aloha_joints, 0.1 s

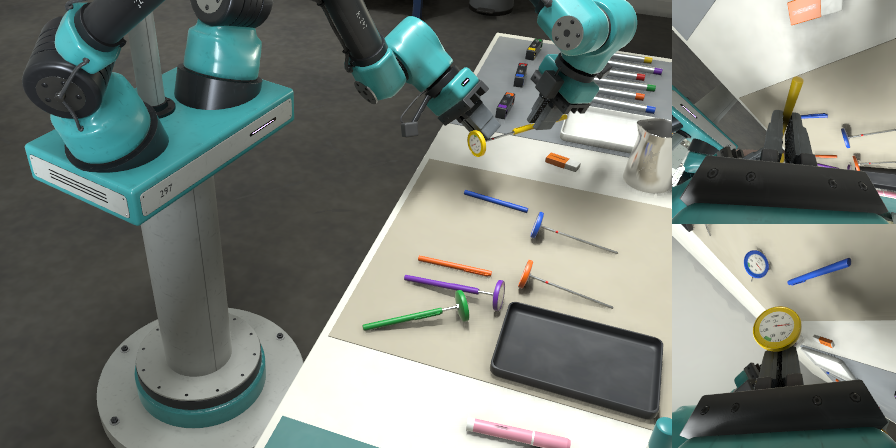R joints -29 51 116 -135 42 79, 633 132 124, 78 10 -62, -61 37 -70, 3. L joints -6 53 71 -12 78 -103, 698 215 125, -33 -9 -94, 84 -48 -25, 8. Camera 1031 -945 750, -44 67 -59, 84 55 1
[-0.109, 0.916, 1.232, -0.209, 1.369, -1.804, 0.08, -0.504, 0.892, 2.027, -2.352, 0.738, 1.382, 0.03]

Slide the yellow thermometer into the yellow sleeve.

[-0.110, 0.917, 1.232, -0.202, 1.370, -1.806, 0.00, -0.530, 0.928, 1.957, -2.305, 0.720, 1.347, 0.00]
